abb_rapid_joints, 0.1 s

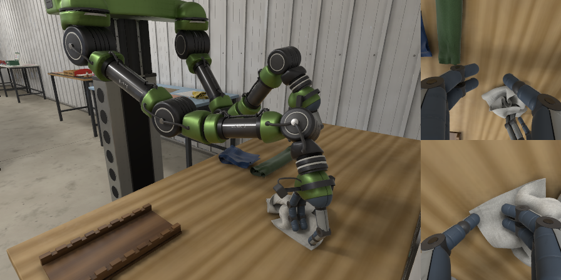R joints -12 54 46 -27 -72 -134, 792 -110 884, -3 2 -100, -85 53 3, 31, tips 0 -25 145, 12 23 147, -12 23 147. L joints -11 36 103 -9 -100 -170, 650 129 1012, 1 -1 -100, 100 7 0, 34, tips 0 26 146, 12 -25 147, -12 -25 147. Torso joints 539. Base. Camera 974 -609 1279, -65 68 -34, 73 69 -1
T_ROB_R: MoveAbsJ [-12.4,54.1,45.6,-27.1,-72.0,-133.6], vmax, fine, tool0;
T_ROB_R: g_MoveTo 30.7;
T_ROB_R: Set_thumb [0.0,-24.6,145.5];
T_ROB_R: Set_index [11.5,23.2,146.7];
T_ROB_R: Set_middle [-11.5,23.3,146.7];
T_ROB_L: MoveAbsJ [-11.0,36.2,103.4,-9.4,-99.9,-170.0], vmax, fine, tool0;
T_ROB_L: g_MoveTo 34.2;
T_ROB_L: Set_thumb [0.0,26.3,145.7];
T_ROB_L: Set_index [11.5,-25.1,146.7];
T_ROB_L: Set_middle [-11.5,-24.9,146.6];
Set_torso [538.7];
Set_base [0.0,0.0,0.0];

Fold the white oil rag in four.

T_ROB_R: MoveAbsJ [-12.4,54.1,44.5,-27.2,-71.0,-133.1], vmax, fine, tool0;
T_ROB_R: g_MoveTo 31.2;
T_ROB_R: Set_thumb [0.0,-24.3,145.4];
T_ROB_R: Set_index [11.5,23.5,146.8];
T_ROB_R: Set_middle [-11.5,23.2,147.1];
T_ROB_L: MoveAbsJ [-10.7,35.9,104.0,-9.4,-100.4,-170.2], vmax, fine, tool0;
T_ROB_L: g_MoveTo 34.4;
T_ROB_L: Set_thumb [0.0,26.5,145.8];
T_ROB_L: Set_index [11.5,-25.5,146.8];
T_ROB_L: Set_middle [-11.5,-24.7,146.6];
Set_base [0.0,0.1,0.0];
